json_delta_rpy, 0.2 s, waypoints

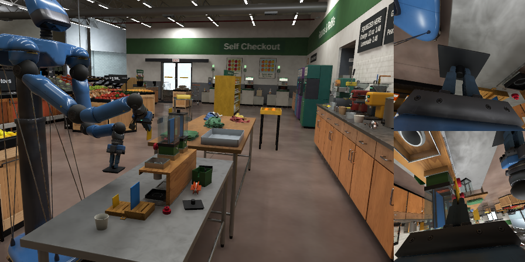R 685 -50 364, -2 72 -69, -100 1 3, 2. L 449 -9 117, 1 -34 -94, 100 4 0, 20. Base. Camera 1324 -1489 634, -25 95 -18, 97 26 3

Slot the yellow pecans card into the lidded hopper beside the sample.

{"right": {"position": {"x": 0.9, "y": -1.4, "z": -0.6}, "rotation": {"roll": 0.2, "pitch": 0.5, "yaw": -0.1}, "grip": 0.00}, "left": {"position": {"x": 1.0, "y": -1.3, "z": -0.6}, "rotation": {"roll": -0.3, "pitch": -0.2, "yaw": 0.0}, "grip": 0.00}, "base": {"forward": 0.8, "left": -0.8, "turn_left": 0.0}}
